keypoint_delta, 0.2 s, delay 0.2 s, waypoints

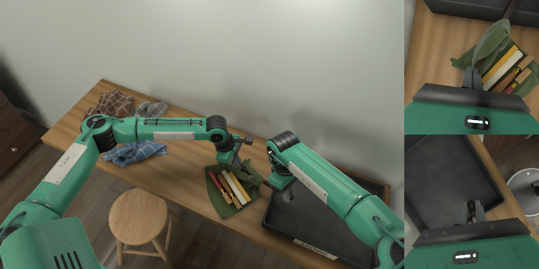R 279 821 367, 26 92 -29, -74 0 -67, 18. L 139 893 520, 44 89 -13, -44 8 -89, 2. Base. Camera 927, 0 80 60, 100 0 0

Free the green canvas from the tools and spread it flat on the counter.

R502500498493498492507499506 L497500502500501507496502499 B500499500
